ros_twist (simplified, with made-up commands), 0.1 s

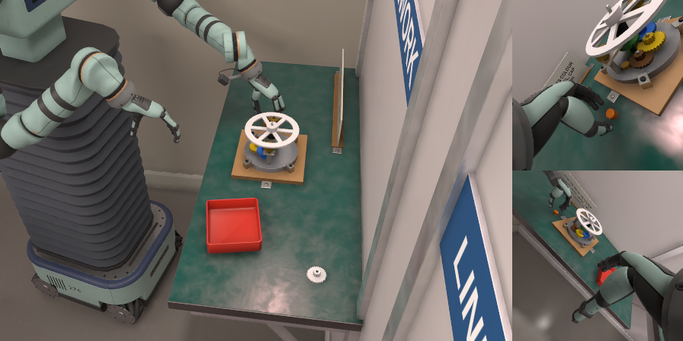R 408 -170 153, 0 0 -100, 96 26 0, 81, tips 13 -10 103, 18 89 104, 3 90 105. L 572 135 35, 0 0 -100, -100 4 0, 33, tips 12 -16 104, 20 -62 106, 5 -62 105. Base. Camera 930 -945 928, -24 67 -70, 94 34 1

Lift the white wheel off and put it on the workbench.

right_twist: {linear: {x: 0.000, y: 0.000, z: 0.000}, angular: {x: 0.00, y: 0.00, z: 0.00}}
right_gripper: {position: 0.081}
right_thumb: {thumb_x: 0.000, thumb_y: 0.000, thumb_z: 0.000}
right_index: {index_x: 0.000, index_y: 0.000, index_z: 0.000}
right_middle: {middle_x: 0.000, middle_y: 0.000, middle_z: 0.000}
left_twist: {linear: {x: -0.086, y: 0.160, z: 0.088}, angular: {x: 0.01, y: 0.00, z: -0.08}}
left_gripper: {position: 0.037}
left_thumb: {thumb_x: 0.000, thumb_y: 0.000, thumb_z: 0.000}
left_index: {index_x: 0.000, index_y: 0.000, index_z: 0.000}
left_middle: {middle_x: 0.000, middle_y: 0.000, middle_z: 0.000}
cmd_vel: {linear: {x: 0.000, y: 0.000}, angular: {z: 0.00}}
